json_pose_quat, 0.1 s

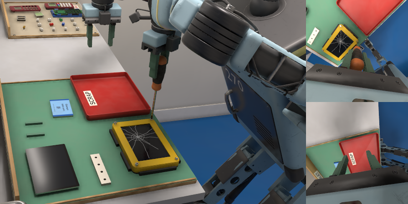R 417 -373 164, -2 -1 -100, -100 0 2, 56. L 327 -109 194, -1 0 -100, -86 -52 1, 29. Base. Camera 758 813 708, -36 -78 -52, -93 35 13
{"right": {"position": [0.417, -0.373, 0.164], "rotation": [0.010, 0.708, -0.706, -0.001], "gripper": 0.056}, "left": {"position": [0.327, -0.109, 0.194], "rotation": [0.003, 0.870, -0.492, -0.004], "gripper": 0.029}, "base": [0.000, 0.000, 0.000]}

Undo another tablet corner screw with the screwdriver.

{"right": {"position": [0.417, -0.374, 0.165], "rotation": [0.010, 0.708, -0.706, 0.000]}, "left": {"position": [0.327, -0.108, 0.192], "rotation": [0.001, 0.968, -0.250, -0.006], "gripper": 0.000}}
